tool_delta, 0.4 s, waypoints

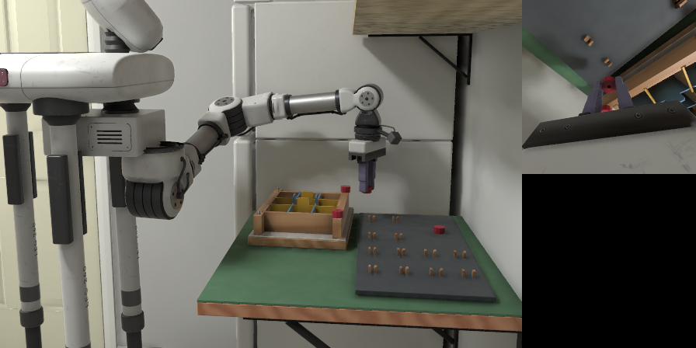R 266 322 1565, 1 100 3, -61 2 -79, 24. Base. Camera 1303, 0 18 98, 100 1 0

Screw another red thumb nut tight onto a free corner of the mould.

R404523491501500418476 B500500500
